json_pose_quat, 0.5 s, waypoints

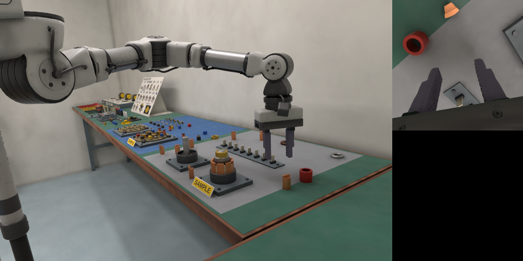R 749 -139 68, 0 0 -100, -90 43 0, 46. Base. Camera 240 -616 305, 47 85 -23, 86 -50 -8
{"arm": {"position": [0.749, -0.139, 0.068], "rotation": [0.001, -0.533, 0.846, 0.000], "gripper": 0.046}, "base": [0.000, 0.000, 0.000]}

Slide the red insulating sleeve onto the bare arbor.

{"arm": {"position": [0.764, -0.165, 0.052], "rotation": [0.004, -0.628, 0.778, 0.000]}}
